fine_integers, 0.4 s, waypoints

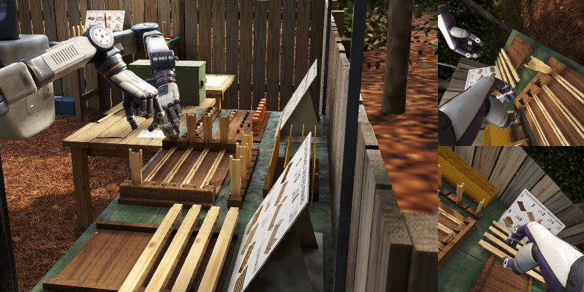R 502 -219 256, 0 0 -100, 100 -5 0, 28, tips 15 25 124, 24 68 126, 6 68 125, -10 40 66, -21 39 59. L 524 21 170, 39 -4 -92, 6 100 -2, 29, tips 15 -25 124, 24 -69 125, 6 -69 125, -10 -40 66, -21 -39 59. Base. Camera 858 -1440 603, -13 94 -30, 99 14 0
50202,-21892,25591,22712,21692,-40,2788,1473,2539,12389,2403,6814,12555,596,6841,12492,-973,4028,6559,-2143,3869,5921,52394,2097,17013,830,27426,-388,2923,1537,-2480,12423,2389,-6894,12527,631,-6913,12519,-991,-4020,6578,-2134,-3868,5880,0,0,0

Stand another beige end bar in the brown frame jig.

50173,-21879,25596,22713,21691,-49,2786,1488,2545,12390,2407,6822,12556,591,6914,12496,-977,4043,6564,-2120,3867,5923,64158,11568,16552,786,27721,-201,2915,1526,-2419,12388,2343,-6962,12524,657,-6914,12544,-998,-4016,6588,-2091,-3845,5861,-8,2,0
